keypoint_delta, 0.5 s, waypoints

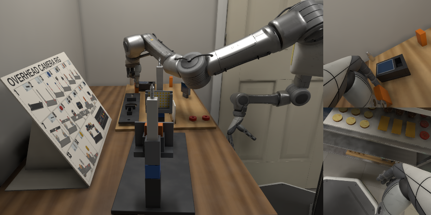R 426 621 1201, 52 78 -35, -81 58 9, 104, tips 9 -10 133, 25 112 135, 7 113 135, -11 113 131. L -125 308 1253, 4 100 4, 26 3 -97, 20, tips 14 -21 134, 16 -68 136, 7 -47 77, -11 -43 69. Base. Camera 1177, 0 33 94, 100 0 0

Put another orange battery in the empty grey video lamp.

R500500500t500500500i500500500r500500500 L502474492497500514504500485t502476494i504522492m500500495r500499494 B500500500
